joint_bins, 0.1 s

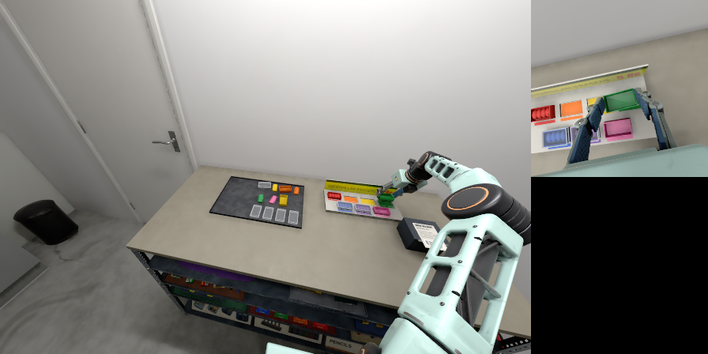R joints 41 66 33 48 -19 49 -25, 745 -313 86, 44 4 -90, 6 -100 -1, 67. Torso joints 364. Base. Camera 6 151 665, 79 15 -60, 18 -98 0

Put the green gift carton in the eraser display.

127 130 126 127 128 126 131 123 128 128 128 128
